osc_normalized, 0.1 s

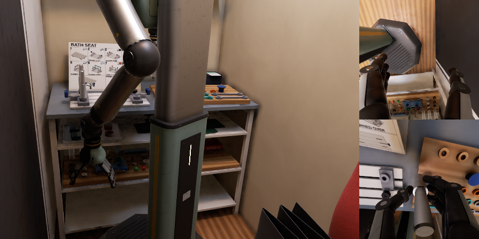R 474 -442 971, 0 -1 -100, -35 -94 1, 26, tips 0 -20 144, 23 16 145, 0 23 147, -23 15 145. L 75 251 671, 0 2 -100, 66 75 2, 126, tips 0 76 145, 23 -74 147, 0 -74 147, -23 -74 147. Base. Camera -772 791 1301, 60 -72 -35, -75 -65 6

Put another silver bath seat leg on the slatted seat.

[0.042, 0.168, -0.011, 0.002, 0.002, 0.217, 0.82, 0.000, 0.000, 0.000, 0.000, 0.000, 0.000, 0.000, 0.000, 0.000, 0.000, 0.000, 0.000, 0.000, 0.000, 0.000, 0.000, 0.000, 0.000, -1.00, 0.000, 0.000, 0.000, 0.000, 0.000, 0.000, 0.000, 0.000, 0.000, 0.000, 0.000, 0.000, 0.000, 0.000, 0.000]
